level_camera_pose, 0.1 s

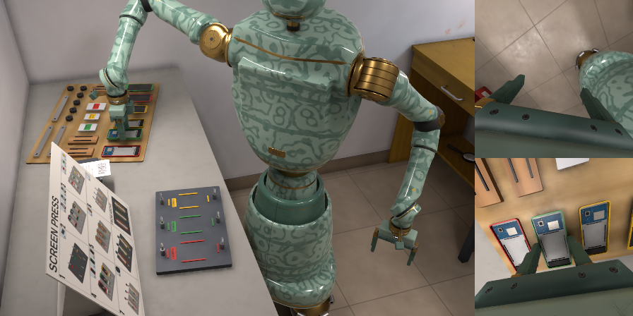R -387 910 1319, 1 100 0, -2 0 100, 54. L 514 1216 1037, 0 100 -1, -87 0 49, 110. Base. Camera 1744, 0 61 79, 100 0 0
R403728580501600500498500600054 L629804509500600499413500549110 B500500500

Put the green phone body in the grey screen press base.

R403727580501600500498500600050
